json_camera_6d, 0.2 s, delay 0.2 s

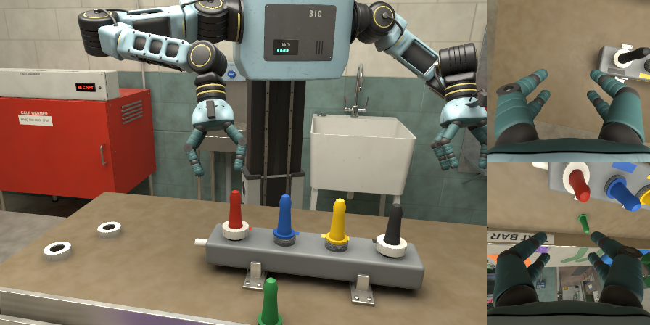R -50 10 727, 11 99 -10, 99 -11 0, 62, tips 18 -39 131, 19 39 131, -19 39 131, -19 -39 131. L 471 -1 766, 4 99 -12, -100 4 5, 60, tips 19 38 131, 19 -38 131, -19 -38 131, -19 38 131. Base. Camera 493, 0 -95 -32
{"right": {"position": [-0.050, 0.010, 0.727], "rotation": [0.011, 0.104, 0.995, 0.994, -0.110, 0.001], "gripper": 0.062, "thumb": [0.018, -0.039, 0.131], "index": [0.019, 0.039, 0.131], "middle": [-0.019, 0.039, 0.131], "ring": [-0.019, -0.039, 0.131]}, "left": {"position": [0.471, -0.001, 0.766], "rotation": [-0.057, -0.117, -0.992, -0.998, 0.042, 0.052], "gripper": 0.060, "thumb": [0.019, 0.038, 0.131], "index": [0.019, -0.038, 0.131], "middle": [-0.019, -0.038, 0.131], "ring": [-0.019, 0.038, 0.131]}, "base": [0.000, 0.000, 0.000]}

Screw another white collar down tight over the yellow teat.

{"right": {"position": [-0.052, 0.015, 0.722], "rotation": [0.011, 0.099, 0.995, 0.994, -0.113, 0.000], "gripper": 0.063, "thumb": [0.018, -0.039, 0.131], "index": [0.019, 0.040, 0.131], "middle": [-0.019, 0.040, 0.131], "ring": [-0.019, -0.040, 0.131]}, "left": {"position": [0.469, 0.003, 0.760], "rotation": [-0.057, -0.113, -0.992, -0.998, 0.043, 0.053], "gripper": 0.060, "thumb": [0.019, 0.038, 0.131], "index": [0.019, -0.039, 0.131], "middle": [-0.019, -0.039, 0.131], "ring": [-0.019, 0.039, 0.131]}, "base": [0.000, 0.000, 0.000]}
